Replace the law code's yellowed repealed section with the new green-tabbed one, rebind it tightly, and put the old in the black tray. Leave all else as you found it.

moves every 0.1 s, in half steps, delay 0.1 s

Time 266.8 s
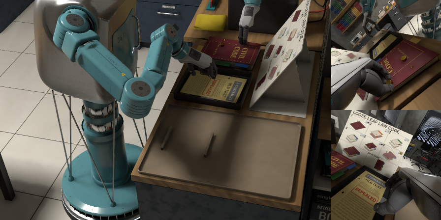C539 R516761616512594531594500465036t515511624i515582626m506543574e466725541 L561775693500600499538501593010t517465624i523439625m507440625e511713749

L498500499500612500500
L500498500503612500500e545488391
L501498498503612500500
L501498498503612500500
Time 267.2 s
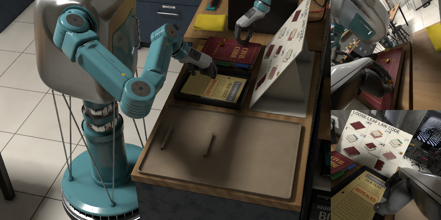C539 R516761616512594531594500465036t515511624i515582626m506543574e466725541 L561775693500600499594500535010t516465624i523440625m506441625e522713727

L500498500501612498500
L500498500501612498500e506480474
L500498500503562500500t500494498i500503499m500502499
L500498500503474500500t500501500i500501500m500501500
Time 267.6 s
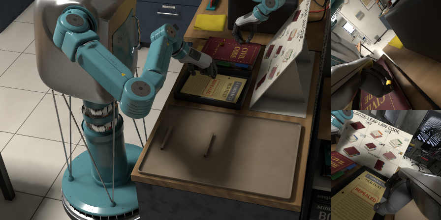C539 R516761616512594531594500465036t515511624i515582626m506543574e466725541 L561775692500600499591500459010t516465624i524440625m506441625e525711714

L500498503501412498500i500499500m500499500
L500498503501392498500t500501500i500498500m500498500
L500500503500390500500
L500502500500390500500e476504587
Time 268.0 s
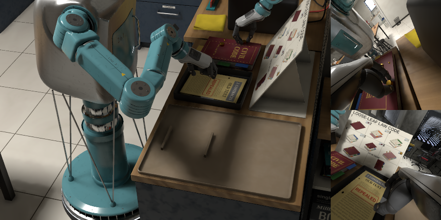C539 R516761616512594531594500465036t515511624i515582626m506543574e466725541 L561774693501600500598499518014t515467624i524438625m506439625e524712718

L500502503500388500500i499500500
L499498502500388500500i500501500
L499498502497388500500i500501500
L499498502498388499500e435488602
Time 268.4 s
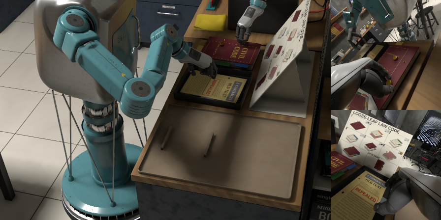C539 R516761616512594531594500465036t515511624i515582626m506543574e466726541 L561775693500600501554499584014t516467624i524438625m506439625e517713738

L497500500498392499500m501500500
L497500500498398499500t500496499i499502499m501502499
L498500499498424499500t500491498i499504499m500504498
L500500500497496497500t501488496i499506498m500506497
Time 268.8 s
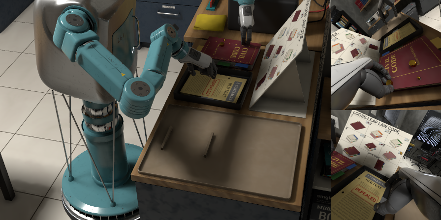C539 R516761616512594531594500465036t515511624i515582626m506543574e466725541 L561775693499600501481499598013t515466623i524438625m507439625e505710757

L501500498497564500500
L501500498499598502500m500506498
L501500498498608499500
L500500497498612499500t500490497
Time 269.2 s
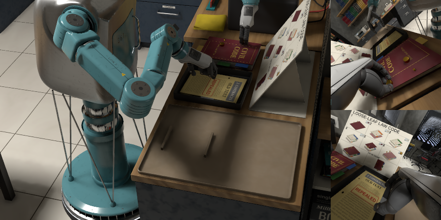C539 R517761616512594531594500465036t515511624i515582626m506543574e466725541 L561775693500600500526500597010t516465623i524439625m507440624e509713751

L500500497500614500500e561498390
L500500497502614501500
L498498499503612500500
L500498500503612500500
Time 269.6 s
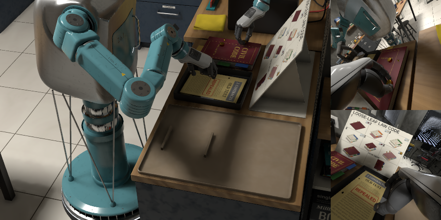C539 R516761616512594531594500465036t515511624i515582626m506543574e466725541 L561775693500600499588501547010t516465623i524439624m507441624e521714730

L500500500503612500500e519484427
L500500500503612500500
L500498500503604500500t499491498i499504499m500503499
L500498500501534498500t500497499i500502499m500501499e504490495
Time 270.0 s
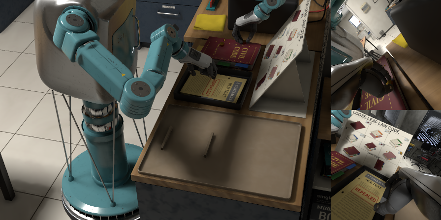C539 R516761616512594531594500465036t515511624i515582626m506543574e466725541 L561775692500600499595500468010t516465623i524439624m506441624e525711715

L500500503501450498500t500501500i500499500m500499500
L500500503500408500500
L500500503500398500500t499500500i500498500
L500500503500396500500t500494499i500501500m500503499e487506562
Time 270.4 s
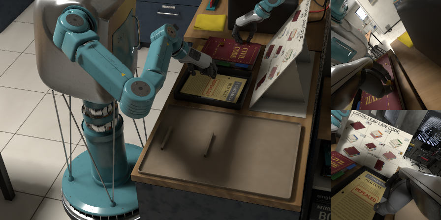C539 R516761616512594531594500465036t515511624i515582626m506543574e466725541 L561774693501600500600499500014t516467624i524438625m507439625e525711716

L499500502499402502500t501489497i499504499m499505498
L500500500499436502500t502487496i499505499m499507498
L500500500499474502500
Lm500506498
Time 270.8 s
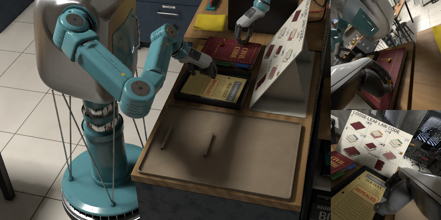C539 R516761617512594531594500465036t515511624i515582626m506543574e466725541 L561774693500600500584500554010t515465623i523439624m506440625e522713728

Li499505499
L498500499500504500500
L498502499500528500500
L500502500500558500500
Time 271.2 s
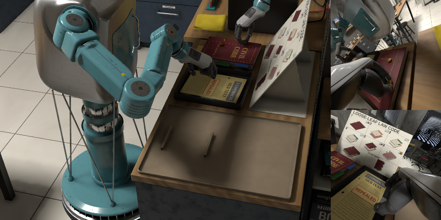C539 R516761617512594531594500465036t515511624i515582626m506543574e466725541 L561774693500600500586500551010t515465623i523440625m506440625e521713729

L500502500500572500500
L500502500500576500500
L500502500500576500500e509488458
L500502500501576498500
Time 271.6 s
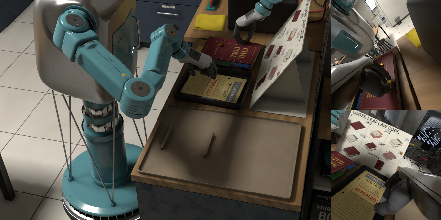C539 R516761616512594531594500465036t515511624i515582626m506543574e466725541 L561774692500600499600500502009t517465623i523439625m506441624e524712718

L500502500501576498500
L499502502502568501500t500491497i500504498m500503498
L499502502502510501500t500497499i500502499m500501499
L500502503500444500500t500501500i500499500m500499500
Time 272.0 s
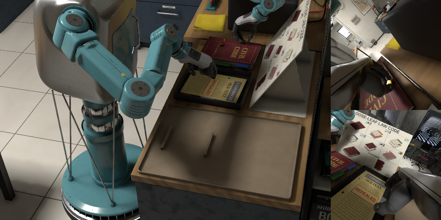C539 R516761616512594531594500465036t515511624i515582626m506543574e466725541 L561774692500600500589500455009t517465623i524439625m506441624e525710714

L500502503500406500500t500501500i500498501
L500502503500398500500m500499500e492506540
L499502502500398500500t501500500
L499500502500398500500i500501500
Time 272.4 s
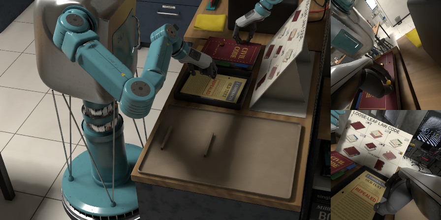C539 R516761616512594531594500465036t515511624i515582626m506543574e466725541 L561775693500600500598500519014t516467624i524437625m506439625e524712718

L499498502500398500500e468502594
L499498502500398500500
L499498502497396500500
L500500500497396500500t499502501i500502500m500498501
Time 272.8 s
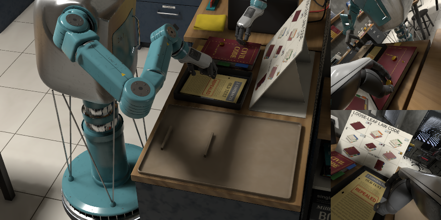C539 R516761616512594531594500465036t515511624i515582626m506543574e466725541 L561775693500600501559499581014t517467624i524438625m506439625e518713737

L500500500498398499500t499499500m501500500e441484586
L498498499498402499500t499493498i499504499m500503499
L498498499496434499500t500487496i499506498m500506498
Lt501488496
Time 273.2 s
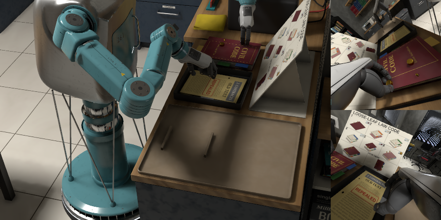C539 R516761616512594531594500465036t515511624i515582626m506543574e466725541 L561775693500600501492499600012t515466624i524440625m506439625e507710755

Lt502490497
Lt502493498i499504499m500503499
L501498498500504500500t502490497m500504498
L503498500500530500500t502489496i499505498m500505498
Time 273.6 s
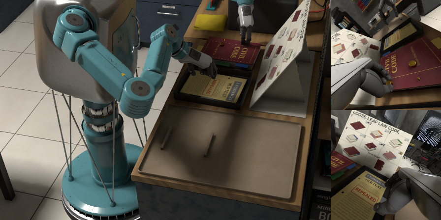C539 R516761616512594531594500465036t515511624i515582626m506543574e466725541 L561775693500600499487501599011t515466624i524441625m506439625e504710757

L503500500500560500500t501491498i499504499m500504499
L501500498500576500500t500490497i499505498m499505498
L501500498500582500500t499489497i499507498e550506432
L501500498500584500500
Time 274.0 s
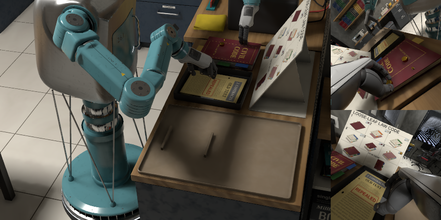C539 R516761616512594531594500465036t515511624i515582626m506543574e466725541 L561775693500600499530501595010t517465624i524440625m506440624e510712750

L501500498500582500500t499488496m500505498
L501500498501582498500
L501500498501582498500
L501500498503582500500
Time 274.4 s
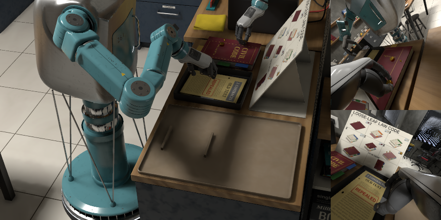C539 R516761616512594531594500465036t515511624i515582626m506543574e466725541 L561775693500600499579500561009t517465624i524440625m506440624e519713734

L501500498503582500500
L501500498502582501500e517488433
L501498498502584501500
L501498498501584498500
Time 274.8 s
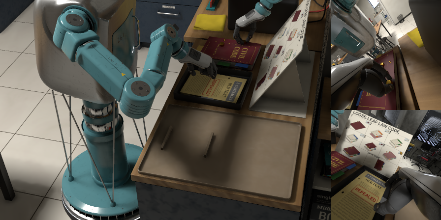C539 R516761616512594531594500465036t515511624i515582626m506543574e466725541 L561775693500600499600500506009t517465624i524440625m506440624e524712718

L498500499501578498500
L500500500500552500500
Lt497493498i499505498m501503499
hold
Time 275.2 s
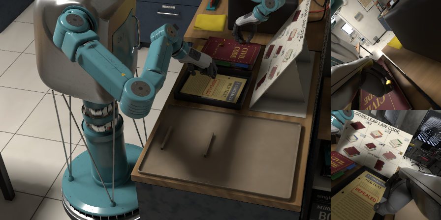C539 R516761616512594531594500465036t515511624i515582626m506543574e466725541 L561775692500600499592500461009t517465624i524440625m506440624e525711714

Lt497492498i499506498
L500500500501496498500t498493498i499505499m500503499
L500500500501466498500t500497499i500502499m500501499
L500500500500430500500t501500500i500499500m499500500
